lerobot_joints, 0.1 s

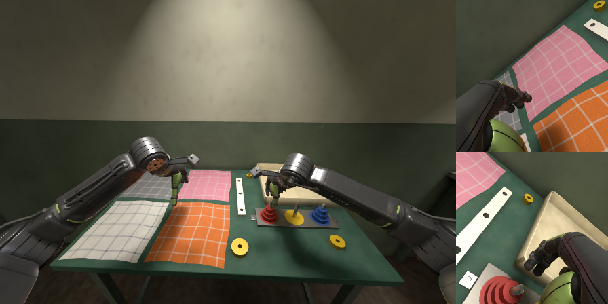R joints 80 38 -70 102 -127 86 -121, 556 -143 906, 0 1 -100, 100 0 0, 43, tips 15 17 124, 24 75 126, 7 76 125, -10 40 66, -21 40 59. L joints 73 41 -51 107 53 -98 49, 535 190 952, 0 0 -100, -100 0 0, 96, tips 15 12 123, 21 -106 124, 4 -106 125, -13 -107 122, -28 -104 102. Torso joints 310. Base. Camera 115 4 1310, 90 3 -44, 4 -100 0
{"right_j1.pos": 80.0, "right_j2.pos": 38.2, "right_j3.pos": -70.2, "right_j4.pos": 102.0, "right_j5.pos": -127.0, "right_j6.pos": 85.7, "right_j7.pos": -121.3, "right_grip.pos": 45, "right_thumb_x.pos": 15.0, "right_thumb_y.pos": 17.4, "right_thumb_z.pos": 124.0, "right_index_x.pos": 23.7, "right_index_y.pos": 75.3, "right_index_z.pos": 125.5, "right_middle_x.pos": 6.5, "right_middle_y.pos": 75.7, "right_middle_z.pos": 124.9, "right_ring_x.pos": -9.9, "right_ring_y.pos": 40.0, "right_ring_z.pos": 66.0, "right_little_x.pos": -21.1, "right_little_y.pos": 39.6, "right_little_z.pos": 59.4, "left_j1.pos": 72.6, "left_j2.pos": 40.9, "left_j3.pos": -50.8, "left_j4.pos": 106.7, "left_j5.pos": 52.6, "left_j6.pos": -97.7, "left_j7.pos": 49.2, "left_grip.pos": 100, "left_thumb_x.pos": 15.1, "left_thumb_y.pos": 12.0, "left_thumb_z.pos": 123.1, "left_index_x.pos": 21.1, "left_index_y.pos": -105.7, "left_index_z.pos": 124.2, "left_middle_x.pos": 4.0, "left_middle_y.pos": -106.2, "left_middle_z.pos": 125.3, "left_ring_x.pos": -12.5, "left_ring_y.pos": -106.9, "left_ring_z.pos": 121.5, "left_little_x.pos": -28.1, "left_little_y.pos": -104.4, "left_little_z.pos": 102.2, "t1.pos": 310.0, "forward.pos": 0.0, "left.pos": 0.0, "turn_left.pos": 0.0}

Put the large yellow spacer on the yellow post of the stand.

{"right_j1.pos": 80.1, "right_j2.pos": 37.5, "right_j3.pos": -70.4, "right_j4.pos": 104.6, "right_j5.pos": -127.4, "right_j6.pos": 87.6, "right_j7.pos": -118.5, "right_grip.pos": 66, "right_thumb_x.pos": 15.0, "right_thumb_y.pos": 5.4, "right_thumb_z.pos": 124.0, "right_index_x.pos": 23.7, "right_index_y.pos": 87.3, "right_index_z.pos": 125.5, "right_middle_x.pos": 6.5, "right_middle_y.pos": 87.7, "right_middle_z.pos": 124.9, "right_ring_x.pos": -9.9, "right_ring_y.pos": 40.0, "right_ring_z.pos": 66.0, "right_little_x.pos": -21.1, "right_little_y.pos": 38.6, "right_little_z.pos": 59.4, "left_j1.pos": 72.6, "left_j2.pos": 40.9, "left_j3.pos": -50.8, "left_j4.pos": 106.7, "left_j5.pos": 52.6, "left_j6.pos": -97.7, "left_j7.pos": 49.2, "left_grip.pos": 100, "left_thumb_x.pos": 15.1, "left_thumb_y.pos": 12.0, "left_thumb_z.pos": 123.1, "left_index_x.pos": 21.1, "left_index_y.pos": -105.7, "left_index_z.pos": 124.2, "left_middle_x.pos": 4.0, "left_middle_y.pos": -106.2, "left_middle_z.pos": 125.3, "left_ring_x.pos": -12.5, "left_ring_y.pos": -106.9, "left_ring_z.pos": 121.5, "left_little_x.pos": -28.1, "left_little_y.pos": -104.4, "left_little_z.pos": 102.2, "t1.pos": 310.0, "forward.pos": -0.1, "left.pos": 0.2, "turn_left.pos": 0.0}
